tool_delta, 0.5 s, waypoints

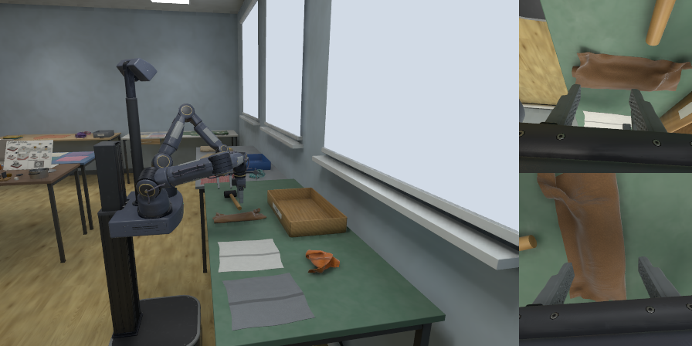R -105 562 1630, 0 100 0, 19 0 -98, 80. L -204 537 1770, 10 85 -51, 98 0 20, 61. Base. Camera 688, 0 25 97, 100 0 0

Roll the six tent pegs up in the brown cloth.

R485507562500500500503 L500500500 B500500500
